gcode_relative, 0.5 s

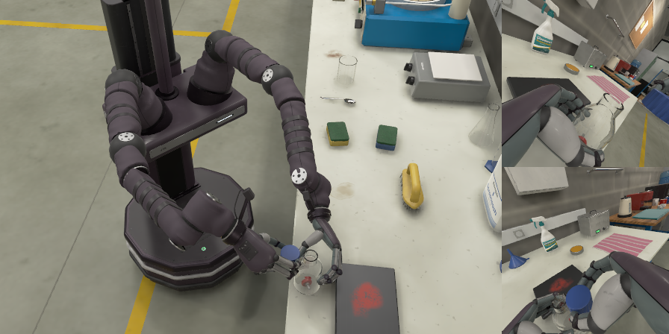R 875 -182 176, 15 69 -71, 98 -20 0, 41, tips 14 11 139, 23 67 140, 6 67 140, -9 36 57, -23 36 51. L 888 -118 60, 27 -87 -42, -96 -29 0, 62, tips 16 -3 140, 21 -79 141, 4 -79 141, -13 -79 136, -28 -75 121. Camera 1390 -688 1209, -56 43 -71, 61 79 -1

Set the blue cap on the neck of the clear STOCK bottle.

T1 G91 G1 X9.4 Y34.2 Z-3.4 A0.7 B0.5 C0.1 S25.2
T2 G91 G1 X0.0 Y0.0 Z0.0 A0.0 B0.0 C0.0 S46.5
